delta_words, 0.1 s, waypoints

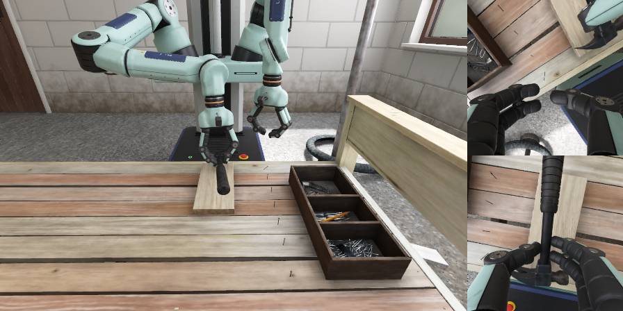R -47 385 688, 7 98 -17, -99 5 -13, 13, tips 0 -18 176, 15 18 177, -15 18 177. L 125 331 771, 0 100 0, -88 0 48, 15, tips 0 20 159, 15 -18 160, -15 -18 160. Camera 823, 0 48 88, 100 0 0

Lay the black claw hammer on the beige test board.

R left 13 down 13 near 6 tipaway 7 cw 4 tipleft 2 close 13t500520491i500482493m500484494 L down 31 away 1 cw 7 close 1t500500500i500501500m500500500
